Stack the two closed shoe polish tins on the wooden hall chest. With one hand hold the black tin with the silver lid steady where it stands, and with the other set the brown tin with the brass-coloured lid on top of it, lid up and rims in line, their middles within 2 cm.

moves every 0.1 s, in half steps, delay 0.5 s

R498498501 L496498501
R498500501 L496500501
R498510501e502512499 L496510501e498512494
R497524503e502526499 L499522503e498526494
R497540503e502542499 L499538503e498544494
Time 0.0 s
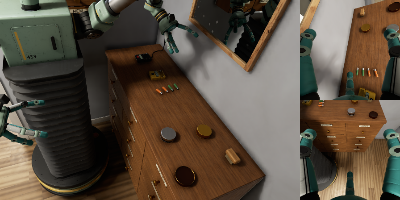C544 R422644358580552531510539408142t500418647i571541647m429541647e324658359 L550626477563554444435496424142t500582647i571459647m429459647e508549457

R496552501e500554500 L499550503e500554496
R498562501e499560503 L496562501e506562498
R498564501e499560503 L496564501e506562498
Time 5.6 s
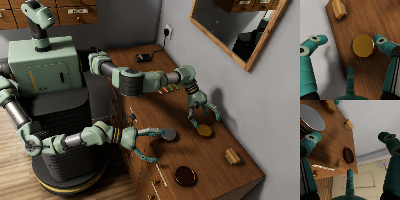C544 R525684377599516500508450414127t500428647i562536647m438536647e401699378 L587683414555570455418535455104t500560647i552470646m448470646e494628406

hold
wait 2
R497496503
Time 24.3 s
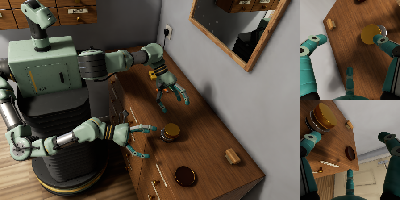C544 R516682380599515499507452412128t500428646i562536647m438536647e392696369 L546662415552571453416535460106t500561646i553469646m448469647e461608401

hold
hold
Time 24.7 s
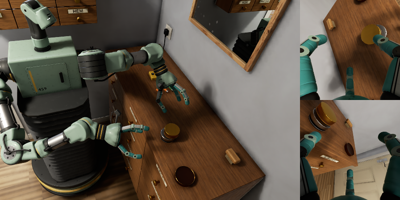C544 R509681378599515499507452412128t500428646i562536647m438536647e387697365 L546662415552571453416535460106t500561646i553469646m448469647e461608401

hold
hold
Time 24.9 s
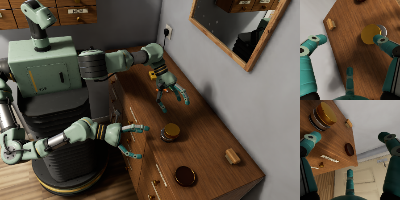C544 R510681378599515499507452412128t500428646i562536647m438536647e387697365 L547663415552571453416535460106t500561646i553469646m448469647e461608401

hold
hold
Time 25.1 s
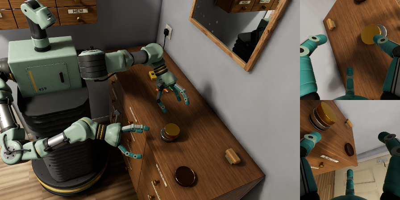C544 R510681378599515499507452412128t500428646i562536647m438536647e387697365 L546662415552571453416535460106t500561646i553469646m448469647e461608401

hold
hold
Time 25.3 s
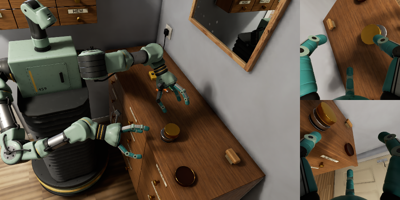C544 R510681378599515499507452412128t500428646i562536647m438536647e387697365 L546662415552571453416535460106t500561646i553469646m448469647e461608401

hold
hold
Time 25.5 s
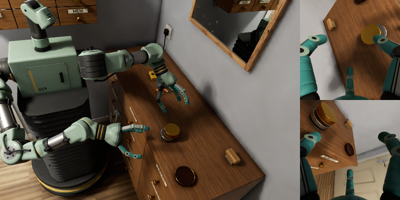C544 R510681378599515499507452412128t500428646i562536647m438536647e387697365 L546662415552571453416535460106t500561646i553469646m448469647e461608401

done
